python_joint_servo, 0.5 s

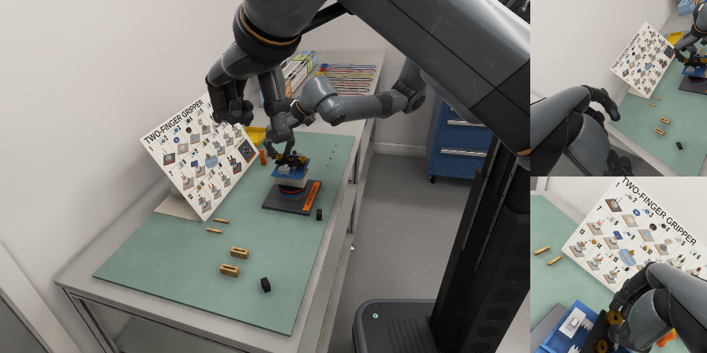R joints -1 22 -36 120 -16 -81 56, 488 -150 160, 7 0 -100, 97 -25 7, 15, tips 12 29 123, 25 61 125, 6 60 124, -14 42 57. L joints 13 75 17 122 99 -87 -7, 483 316 463, 0 0 -100, -70 71 0, 32, tips 17 -13 109, 27 -79 110, 6 -44 75, -13 -40 67. Torso joints 837. Base. Camera 424 713 660, 11 -83 -55, -99 -7 -9
right.servo_j([-0.023, 0.389, -0.626, 2.093, -0.272, -1.409, 0.975])
right.gripper.move(0.015)
right.move_thumb(0.012, 0.029, 0.123)
right.move_index(0.025, 0.061, 0.125)
right.move_middle(0.006, 0.060, 0.124)
right.move_ring(-0.014, 0.042, 0.057)
left.servo_j([0.234, 1.301, 0.304, 2.130, 1.728, -1.514, -0.131])
left.gripper.move(0.032)
left.move_thumb(0.017, -0.013, 0.109)
left.move_index(0.027, -0.079, 0.110)
left.move_middle(0.006, -0.044, 0.075)
left.move_ring(-0.013, -0.040, 0.067)
torso.move(0.837)
base.move(0.000, 0.000, 0.000)

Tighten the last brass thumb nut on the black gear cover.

right.servo_j([-0.012, 0.342, -0.638, 2.066, -0.339, -1.469, 1.043])
right.gripper.move(0.000)
right.move_thumb(0.025, 0.057, 0.113)
right.move_index(0.024, 0.045, 0.119)
right.move_middle(0.006, 0.048, 0.119)
right.move_ring(-0.013, 0.042, 0.056)
left.servo_j([0.231, 1.300, 0.307, 2.129, 1.728, -1.515, -0.134])
